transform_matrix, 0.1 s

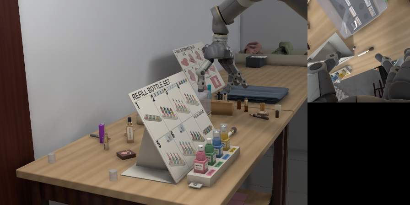R 552 20 188, 7 10 -99, -60 -79 -12, 102, tips 0 -64 176, 30 124 157, 0 61 178, -30 123 158. Base. Camera -19 1629 543, 45 -86 -24, -89 -46 -3
matrix: 0.798 -0.599 0.070 0.552 -0.603 -0.791 0.103 0.020 -0.006 -0.124 -0.992 0.188; gripper: 0.102; thumb: 0.000 -0.064 0.176; index: 0.030 0.124 0.157; middle: 0.000 0.061 0.178; ring: -0.030 0.123 0.158
base: 0.000 0.000 0.000

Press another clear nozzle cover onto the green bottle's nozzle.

matrix: 0.878 -0.473 0.074 0.590 -0.479 -0.868 0.135 -0.013 0.001 -0.154 -0.988 0.191; index: 0.030 0.125 0.156; middle: 0.000 0.062 0.178; ring: -0.030 0.125 0.156
